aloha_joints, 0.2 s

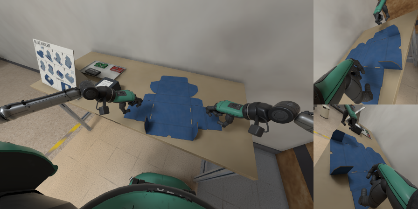R joints 34 77 -46 123 82 -39 -13, 422 -195 881, 5 11 -99, 64 76 12, 18, tips 17 23 107, 17 70 108, 6 43 74, -10 40 66, -21 39 59. L joints 33 78 -45 124 80 -39 -11, 420 196 881, 6 -10 -99, -65 75 -12, 18, tips 17 -23 107, 17 -70 107, 6 -44 74, -10 -40 66, -21 -39 60. Torso joints 262. Base. Head 10 45. Camera 123 14 1311, 62 12 -77, 17 -98 -2
[0.567, 1.357, -0.780, 2.163, 1.398, -0.677, -0.198, 0.19, 0.017, -0.023, 0.107, 0.017, -0.070, 0.107, 0.006, -0.044, 0.074, -0.010, -0.040, 0.066, -0.021, -0.039, 0.060, 0.592, 1.352, -0.798, 2.144, 1.439, -0.678, -0.234, 0.19, 0.017, 0.023, 0.107, 0.017, 0.070, 0.108, 0.006, 0.043, 0.074, -0.010, 0.040, 0.066, -0.021, 0.039, 0.059, 0.262, 0.000, 0.000, 0.000, 0.176, 0.780]

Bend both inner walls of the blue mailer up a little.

[0.604, 1.281, -0.765, 1.969, 1.663, -0.793, -0.632, 0.19, 0.017, -0.023, 0.107, 0.017, -0.070, 0.108, 0.006, -0.044, 0.074, -0.010, -0.040, 0.066, -0.021, -0.039, 0.060, 0.626, 1.267, -0.782, 1.944, 1.692, -0.807, -0.659, 0.19, 0.017, 0.024, 0.107, 0.017, 0.070, 0.108, 0.006, 0.043, 0.074, -0.010, 0.040, 0.066, -0.021, 0.039, 0.060, 0.262, 0.000, 0.000, 0.000, 0.176, 0.780]
